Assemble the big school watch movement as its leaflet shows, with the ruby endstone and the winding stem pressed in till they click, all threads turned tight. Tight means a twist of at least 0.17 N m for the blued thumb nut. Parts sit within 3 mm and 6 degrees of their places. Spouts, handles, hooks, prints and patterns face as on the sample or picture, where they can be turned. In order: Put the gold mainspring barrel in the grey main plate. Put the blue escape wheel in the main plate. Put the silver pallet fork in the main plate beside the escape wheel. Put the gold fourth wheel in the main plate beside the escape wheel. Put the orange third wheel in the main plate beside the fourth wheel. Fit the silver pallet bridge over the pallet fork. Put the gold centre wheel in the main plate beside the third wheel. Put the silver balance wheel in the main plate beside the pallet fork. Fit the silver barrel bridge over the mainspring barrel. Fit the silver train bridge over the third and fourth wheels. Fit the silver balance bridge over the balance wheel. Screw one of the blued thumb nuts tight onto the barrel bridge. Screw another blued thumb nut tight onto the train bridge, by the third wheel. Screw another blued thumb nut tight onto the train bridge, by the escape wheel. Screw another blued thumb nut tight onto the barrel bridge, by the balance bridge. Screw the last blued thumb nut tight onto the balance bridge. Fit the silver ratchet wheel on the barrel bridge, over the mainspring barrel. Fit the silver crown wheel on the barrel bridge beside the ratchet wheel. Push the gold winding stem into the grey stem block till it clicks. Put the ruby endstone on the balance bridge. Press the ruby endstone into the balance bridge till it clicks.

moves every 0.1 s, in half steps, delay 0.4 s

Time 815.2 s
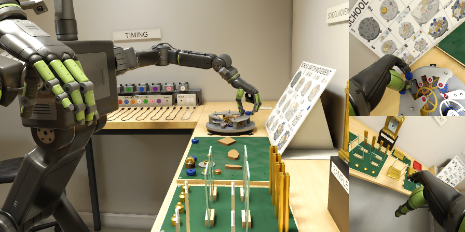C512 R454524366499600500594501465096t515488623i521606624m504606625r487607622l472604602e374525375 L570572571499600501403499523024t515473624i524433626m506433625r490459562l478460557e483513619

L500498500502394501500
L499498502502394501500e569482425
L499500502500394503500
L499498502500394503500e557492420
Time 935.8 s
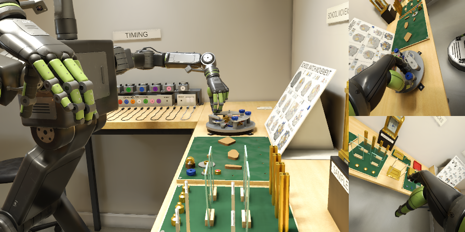C512 R453524366499600500594501465096t515488623i521606624m504606625r487607622l472604602e374524375 L538571587499600502468498595024t515474625i524434625m506434625r490458557l478459552e464517627

L498498499499424502500r500500502l500499503
L501500498500422500500r500500502l500500502e489504501
L501500498500418500500
L503498500500416500500e524508496
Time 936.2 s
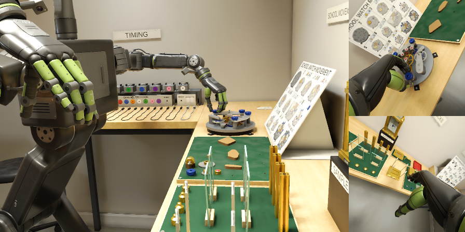C512 R453524366499600500594501465096t515488623i521606624m504606625r487607622l472604602e374524375 L538571587499600501416499555024t515473625i524434625m506434625r490460564l479461558e450518630

L503498500500414500500
L502498501500406500500
L502500501499400502500
L503500500500396500500
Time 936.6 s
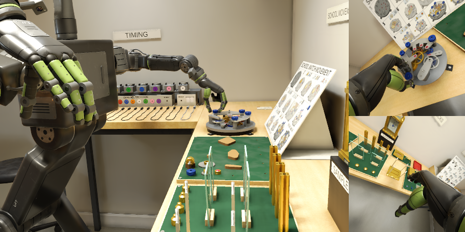C512 R453524366499600500594501465096t515488623i521606624m504606625r487607622l472604602e374524375 L538571587499600501400500498024t515473625i524434625m506433625r490460566l478461560e451519630

L502500501502396501500
L500500500500396503500
L500500500500396503500
Re500498500 L499500502500396503500e580482452
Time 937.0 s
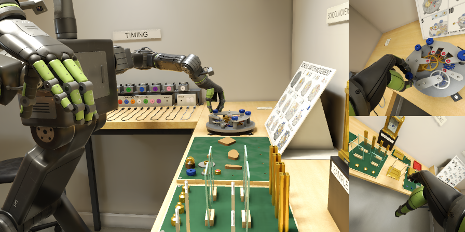C512 R453524366499600500594501465096t515488623i521606624m504606625r487607622l472604602e374524376 L539571587501600500427501431024t515473625i524434625m506433625r490460566l478461560e467515626

L499500502500396503500
L500498500500396503500e552482458
L497500500499420502500
L499496502500460500500
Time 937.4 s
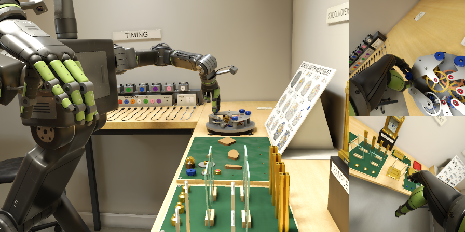C512 R454524366499600500594501465096t515488623i521606624m504606625r487607622l472604602e374524376 L539571587501600500496500400024t515473625i524434625m506433625r490460566l478461560e486512617

hold
hold
hold
hold
